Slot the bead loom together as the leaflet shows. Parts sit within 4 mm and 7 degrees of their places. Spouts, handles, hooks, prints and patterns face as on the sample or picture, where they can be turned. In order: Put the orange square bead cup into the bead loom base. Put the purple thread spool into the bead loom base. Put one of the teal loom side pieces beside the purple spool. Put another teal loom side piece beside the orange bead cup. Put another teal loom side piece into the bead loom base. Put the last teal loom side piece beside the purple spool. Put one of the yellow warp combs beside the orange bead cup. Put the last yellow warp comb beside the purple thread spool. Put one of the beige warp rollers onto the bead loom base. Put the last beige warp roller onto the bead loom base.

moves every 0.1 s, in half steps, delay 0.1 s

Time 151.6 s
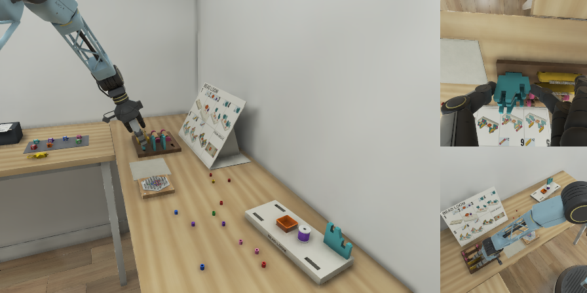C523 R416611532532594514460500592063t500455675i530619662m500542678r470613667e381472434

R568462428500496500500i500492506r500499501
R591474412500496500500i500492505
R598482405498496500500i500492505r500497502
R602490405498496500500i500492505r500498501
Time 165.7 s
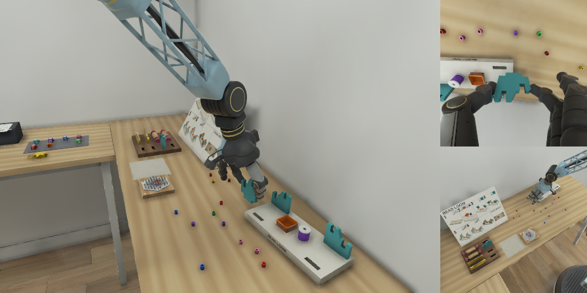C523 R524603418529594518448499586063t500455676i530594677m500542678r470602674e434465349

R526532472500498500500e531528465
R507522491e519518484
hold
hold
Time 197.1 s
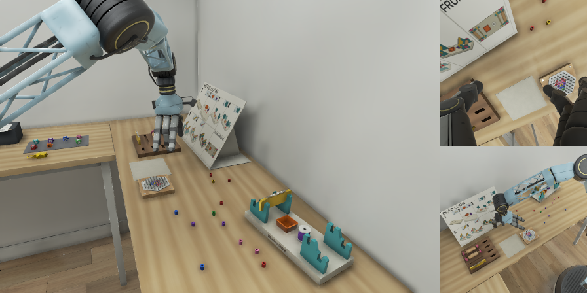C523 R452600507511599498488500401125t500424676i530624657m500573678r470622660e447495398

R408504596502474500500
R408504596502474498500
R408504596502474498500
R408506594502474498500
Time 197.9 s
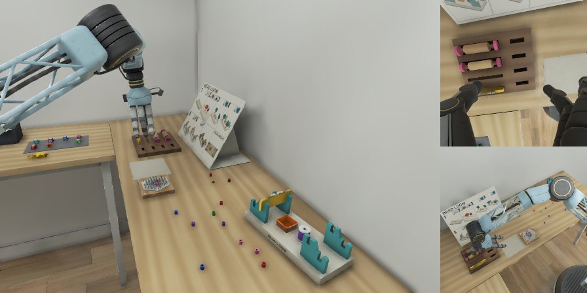C523 R417602543512599502523500403125t500424676i530624657m500573678r470622660e433506429

R423522581502476498500
R449532555502480498500
R476532526504486498500
R496522504
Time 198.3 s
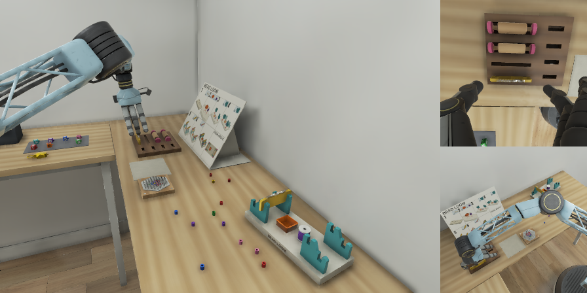C523 R403607558513599504538499408125t500424676i530624657m500573678r470622660e421515444

R500508500502498500500
hold
hold
hold
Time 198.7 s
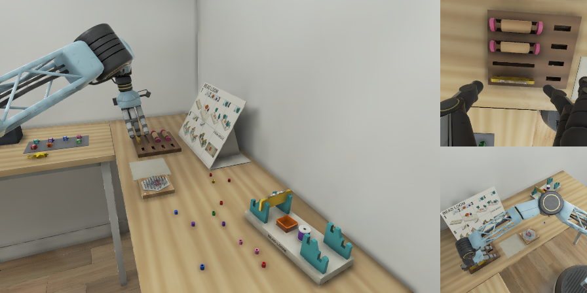C523 R403609558513599505540500408125t500424676i530624657m500573678r470622660e421516444

hold
R504510502
R506522503
R506532503500502500500
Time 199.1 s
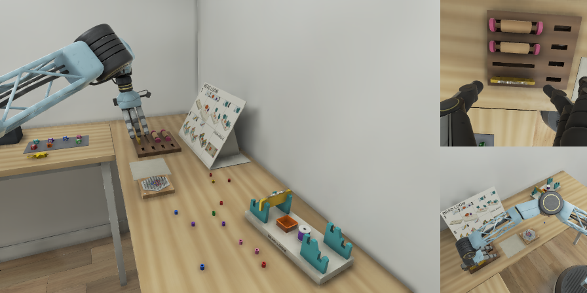C523 R404611558513599505540500408125t500424676i530624657m500573678r470622660e421518445

R502534502
R500530500
R500526498
R500516498
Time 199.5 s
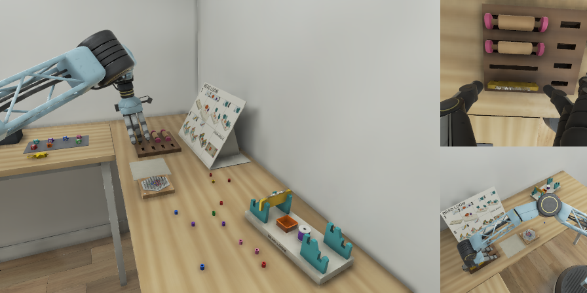C523 R404617559513599505539500408125t500424676i530624657m500573678r470622660e421520446

hold
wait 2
R500502500t500503500m500496500r500503497
R500504500t500504500m500494500
Rt500504500m500494500
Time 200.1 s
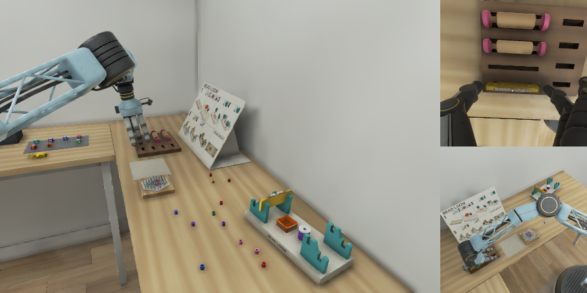C523 R404619558513599505539500408122t500426676i530624657m500571678r470621660e422521446

Rt500503500m500494500
Rt500503500m500494500
Rt500503500m500494500
Rt500504500m500494500
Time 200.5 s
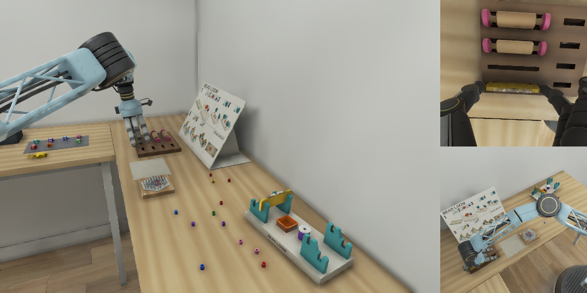C523 R404619558513599505539500408112t500429676i530624657m500564678r470621660e422521446

R500498500t500499500m500498500
R500486500t500508501i500497503m500485501r500502498
R504472496500502500500t500518501i500493506m500472499r500498501
R518458480500508502500t500526500i500493506m500463496r500495504
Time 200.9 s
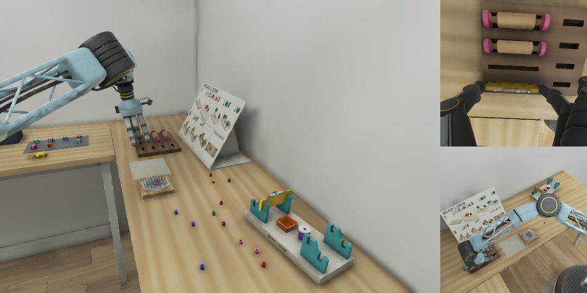C523 R404617558513599505539500408107t500430676i530623658m500560678r470620661e422521446

R537456459500516502500i500492506r500494505
R562462430500520502500t500528500i500492506m500461495r500495503
R578474409500520502500t500527500i500492506r500496502
R590480400500520502500i500492505r500497502
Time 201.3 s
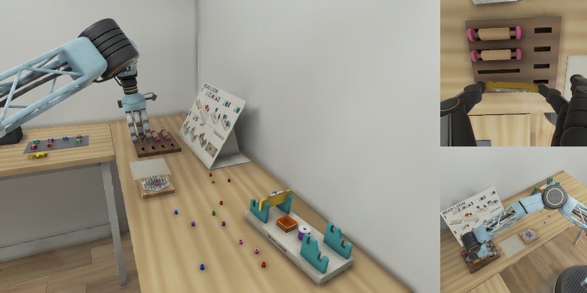C523 R415609546513599505527501404105t500431676i530612667m500560678r470609669e431511434

R591484398498520502500i500492505r500492505
R589486398498522502500i500492505
R589486398498522502500i500492505r500495503
R589486398498522502500i500494503r500497501
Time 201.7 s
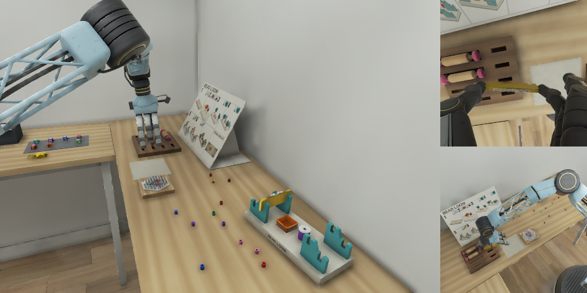C523 R433606526512599503512502401105t500431676i530602673m500560678r470603673e442502415

R589486398496522502500
R590486400496522502500r500498501
R590484400498522500500i500497501r500496502e530476411
R590486400498522500500e526476409
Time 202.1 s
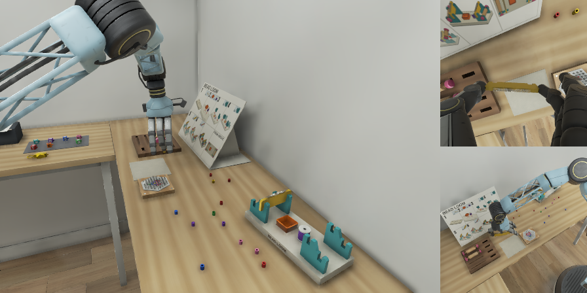C523 R449604508511599501499501400105t500432676i530598675m500560678r470600674e447496401

R589486398498522500500
R590486400498522500500
R588486400498522500500i500499500r500498501
R590486400498522500500
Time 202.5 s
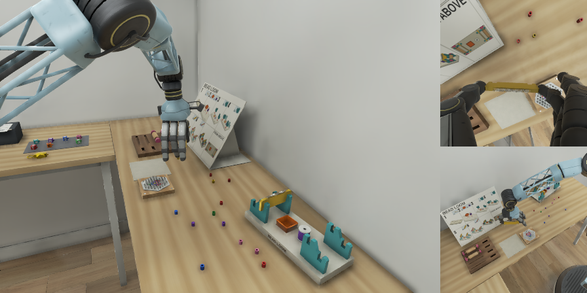C523 R467601487511599499483501401105t500431676i530596676m500560678r470597676e451491383

R587486398498522500500
R587486398498522500500
R590486400498520500500
R590486400498520500500
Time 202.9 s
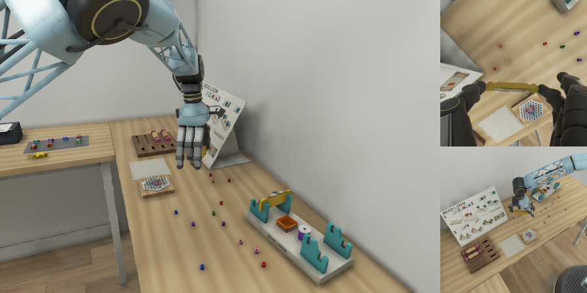C523 R485598467511599497468500405105t500431676i530595676m500560678r470596676e453487366

R588486400498522500500
R588486400498522498500
R588486400498522498500
R590486400498522498500e501504442
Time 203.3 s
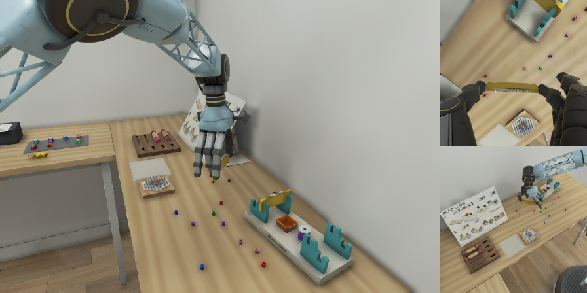C523 R505595444510599494453499412105t500431676i530595676m500560678r470596676e453485350

R590486400500522498500
R590486400498522498500
R587486398498522498500
R588486400498522498500
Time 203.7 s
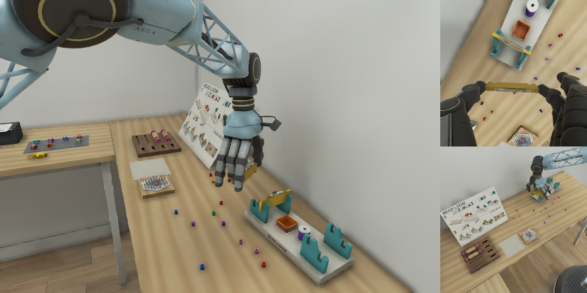C523 R521592426510599492441499419105t500431676i530595676m500560678r470596676e453486341

R587488398498522498500
R588486400500522498500
R588486400500520498500
R589490398498520498500
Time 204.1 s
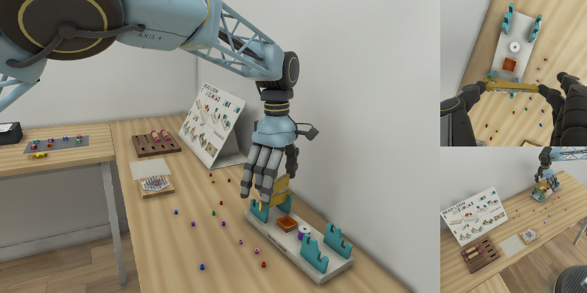C523 R541589403509599490428499430105t500431676i530595676m500560678r470596676e455490332

R588500400498520496500
R580516409498522496500
R569530422498524496500
R546540452498520496500
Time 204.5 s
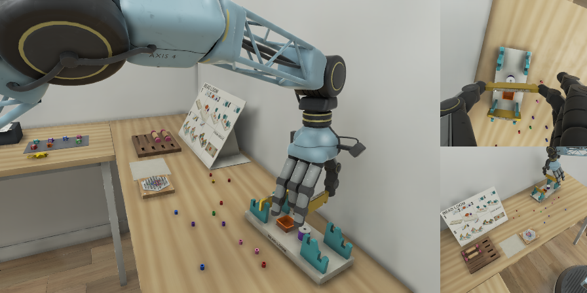C523 R556591386508599488420499440105t500431676i530595676m500560678r470596676e458495329

R520540480498514496500
R502524498
R498510502
hold
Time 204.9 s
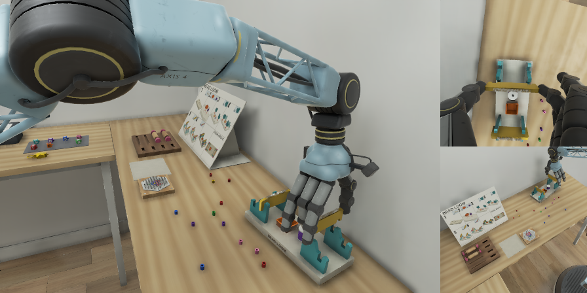C523 R560597381509599487415500447105t500431676i530595676m500560678r470596676e461500329

R500500502500502500500
hold
R500500500
R498502500
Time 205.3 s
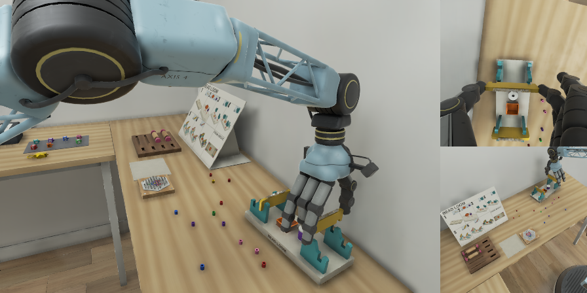C523 R561598381508599487415500448105t500431676i530595676m500560678r470596676e461501329

R498510500498500502500
R498516500
R498516500
R500512498
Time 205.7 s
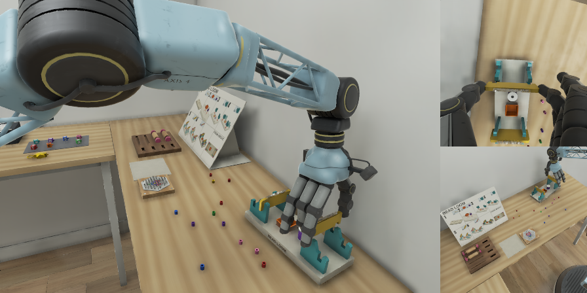C523 R560600381507599486415499448105t500431676i530595676m500560678r470596676e461502330

R500512500
R500516500
R496516498
R494518497
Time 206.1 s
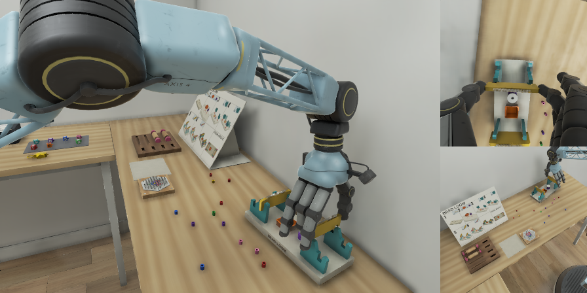C523 R560602381508599486415499448105t500431676i530595676m500560678r470596676e462502330

R492516495
R492512495
R494508497
hold
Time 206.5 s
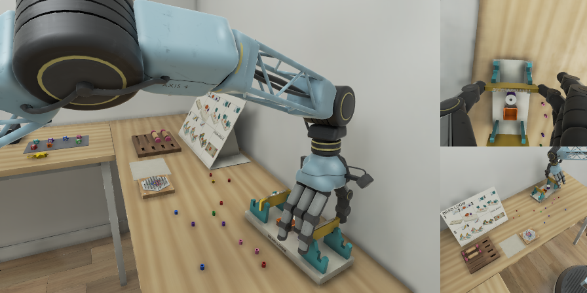C523 R559603381508599486415500448105t500431676i530595676m500559678r470596676e461502328

hold
R498508500
R500512502
R500514502498502500500
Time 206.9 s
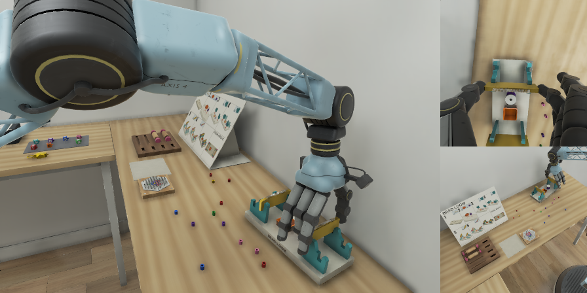C523 R559604381508599486415500448105t500431676i530595676m500559678r470596676e461502328

R500516500
R498516500
R498520500
R498524498
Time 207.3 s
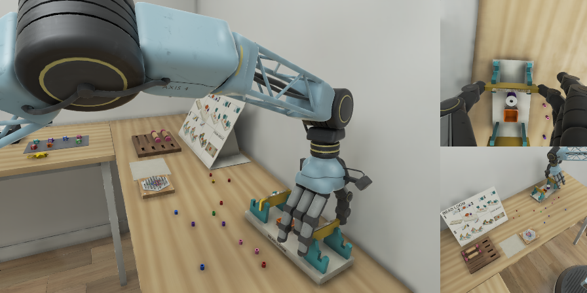C523 R559605381509599486414500448105t500431676i530595676m500559678r470596676e462503329

R498528498
hold
hold
hold
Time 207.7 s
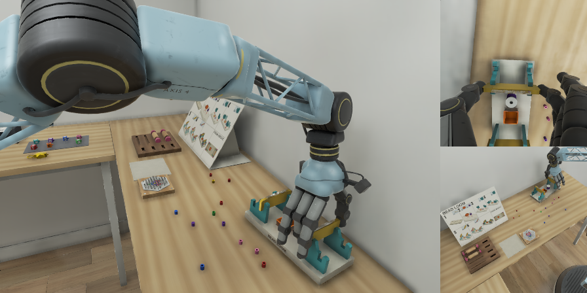C523 R559607381509599486414500449105t500431676i530595676m500559678r470596676e462503329

R498512500
R498508500
R500502500
R500498500500500500500
R500496500500500498500
R500492502
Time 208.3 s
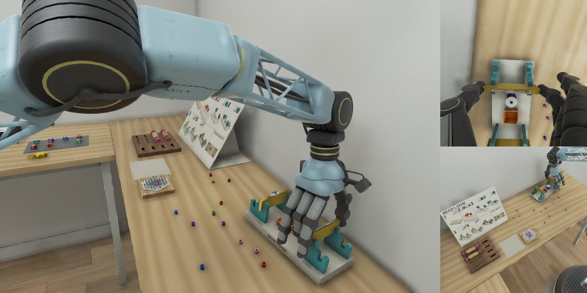C523 R559606381509599485414500449105t500431676i530595676m500559678r470596676e462503329

R504494504
R506498503
R504500504
hold
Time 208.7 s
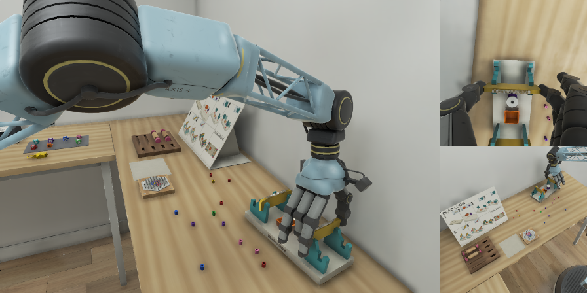C523 R560606381509598485414500449105t500432676i530595676m500560678r470596676e462503330

hold
R502500502500500496500
R500502502499500494500
R498504500501500492500
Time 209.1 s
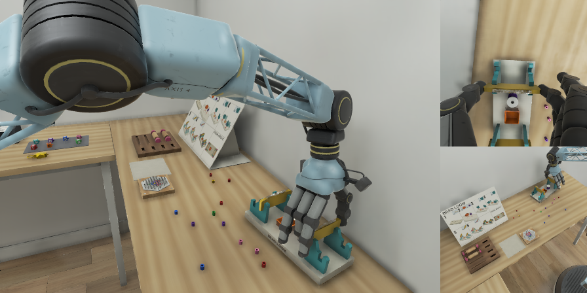C523 R560606381510598485414501448105t500432676i530595676m500560678r470596676e462503330

R498506498503500492500
R498506498505500492500
R496506498505500492500
R496508498
